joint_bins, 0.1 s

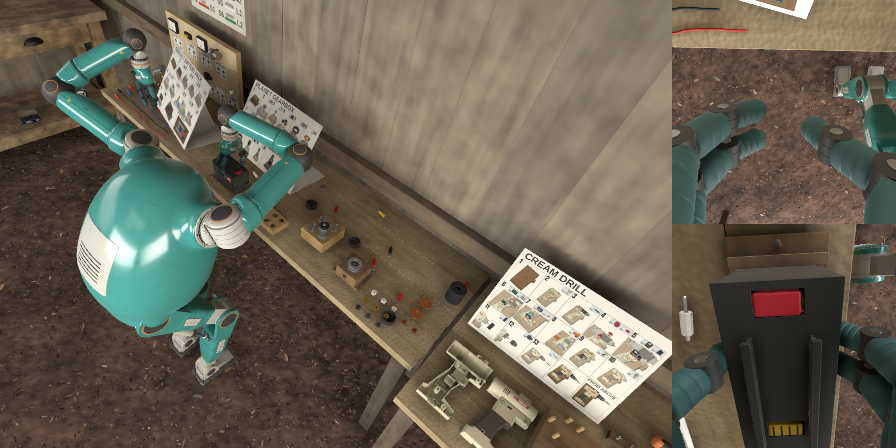R joints 128 25 -69 102 102 -94 -73, 352 107 96, -1 1 -100, -100 1 1, 63, tips 0 -41 145, 12 38 146, -12 38 147. L joints 115 138 -55 118 -56 113 -75, 257 466 237, 0 0 -100, -4 -100 0, 23, tips 0 20 146, 12 -19 147, -12 -20 147. Torso joints 355. Base. Camera -307 -892 1075, 56 40 -73, 68 -73 11

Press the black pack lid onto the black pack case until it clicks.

127 128 127 128 127 129 128 96 128 128 128 128 128 128 128 128 128 128 128 128 128 128 128 128 46 128 128 128 128 128 128 128 128 128 128 128 128 128
